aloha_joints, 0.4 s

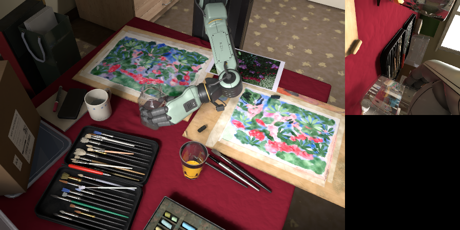R joints -38 9 68 -72 -84 26, 535 61 93, 2 -92 -40, 100 2 -1, 73, tips 24 10 149, 27 102 150, 5 101 150, -16 101 145. Torso joints 753. Camera 1040 436 817, -54 -33 -77, -52 86 0
[-0.670, 0.150, 1.179, -1.257, -1.460, 0.461, 0.63, 0.024, 0.010, 0.149, 0.027, 0.102, 0.150, 0.005, 0.101, 0.150, -0.016, 0.101, 0.145, 0.753]

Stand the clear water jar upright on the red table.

[-0.686, 0.176, 1.071, -1.273, -1.457, 0.523, 0.50, 0.022, 0.056, 0.139, 0.026, 0.074, 0.146, 0.006, 0.086, 0.147, -0.016, 0.096, 0.145, 0.753]
